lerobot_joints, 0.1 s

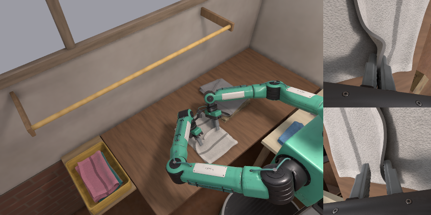R joints 68 9 -85 63 102 -95 -34, 553 16 37, -57 13 -81, 82 0 -57, 22. L joints 63 33 -80 81 99 -100 -40, 527 174 37, -57 -12 -81, -82 0 57, 3. Torso joints 615. Base. Camera 25 755 1258, 55 -35 -76, -58 -82 -4
{"right_j1.pos": 67.5, "right_j2.pos": 9.5, "right_j3.pos": -85.0, "right_j4.pos": 63.1, "right_j5.pos": 101.8, "right_j6.pos": -95.4, "right_j7.pos": -34.4, "right_grip.pos": 20, "left_j1.pos": 62.9, "left_j2.pos": 33.3, "left_j3.pos": -79.7, "left_j4.pos": 80.9, "left_j5.pos": 98.8, "left_j6.pos": -99.9, "left_j7.pos": -40.4, "left_grip.pos": 3, "t1.pos": 614.7, "forward.pos": 0.0, "left.pos": 0.0, "turn_left.pos": 0.0}

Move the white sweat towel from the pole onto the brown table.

{"right_j1.pos": 67.5, "right_j2.pos": 9.4, "right_j3.pos": -84.9, "right_j4.pos": 62.9, "right_j5.pos": 101.9, "right_j6.pos": -95.6, "right_j7.pos": -34.5, "right_grip.pos": 26, "left_j1.pos": 62.9, "left_j2.pos": 33.3, "left_j3.pos": -79.7, "left_j4.pos": 80.7, "left_j5.pos": 98.8, "left_j6.pos": -100.1, "left_j7.pos": -40.6, "left_grip.pos": 22, "t1.pos": 614.7, "forward.pos": 0.0, "left.pos": -0.2, "turn_left.pos": 0.0}
